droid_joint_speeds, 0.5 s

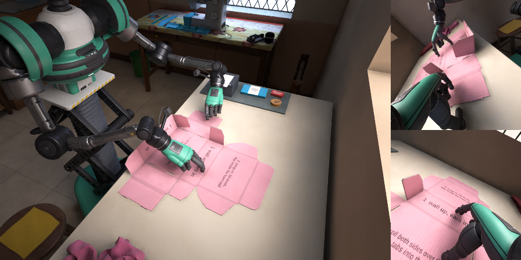R joints 19 12 -20 100 13 -67 29, 542 -96 17, 4 26 -97, 100 -2 4, 96, tips 15 -10 123, 24 104 125, 6 109 125, -10 40 66, -21 39 59. L joints 33 32 -21 77 77 -81 -72, 510 209 3, 1 -8 -100, -17 98 -8, 31, tips 16 -15 107, 16 -78 108, 6 -44 74, -10 -40 66, -21 -39 59. Torso joints 273. Base. Camera 805 -620 697, -30 69 -66, 92 40 0

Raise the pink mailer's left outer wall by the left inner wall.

[0.01, 0.00, 0.00, -0.01, 0.00, 0.00, 0.00, 0.11, 0.000, 0.000, 0.000, 0.000, 0.000, 0.000, 0.000, -0.013, 0.001, 0.000, 0.000, 0.000, 0.000, 0.000, 0.000, 0.00, -0.02, -0.01, -0.05, -0.01, 0.03, -0.04, 0.68, -0.001, 0.002, -0.001, 0.000, 0.000, 0.000, 0.000, 0.000, 0.000, 0.000, 0.000, 0.000, 0.000, 0.000, 0.000, -0.001, 0.000, 0.000, 0.002]
